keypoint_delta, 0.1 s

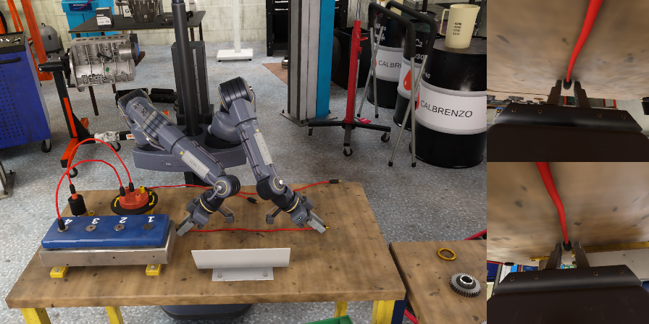R -241 849 1085, -71 71 0, -1 -1 -100, 24. L 208 850 1076, 70 71 2, -3 -1 100, 24. Base. Camera 865, -2 49 87, 100 5 0

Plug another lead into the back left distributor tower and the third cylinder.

R500501500501500476501500524 L500500500501500475499500523 B500500500
